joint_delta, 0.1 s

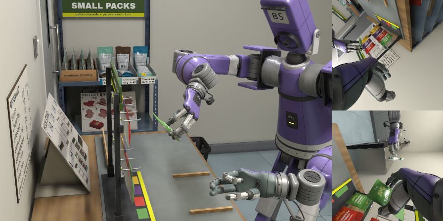R joints 117 31 -91 96 46 -57 -1, 649 -50 296, 69 -36 -63, 45 89 -2, 64, tips 15 7 125, 24 86 125, 7 86 125, -10 40 63. L joints 90 39 -71 42 -3 43 -23, 766 267 252, 99 -11 11, 10 99 11, 40, tips 15 -19 125, 24 -74 125, 7 -74 125, -10 -40 66. Torso joints 471. Base. Camera 1473 853 757, -63 -71 -31, -75 66 2

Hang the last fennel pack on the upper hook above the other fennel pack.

R494462487453433502540497t500502500i500498500m500498500r500500500 L498497500496500502498501t499500500i500500500m500500500r500500500 T501 B500500500
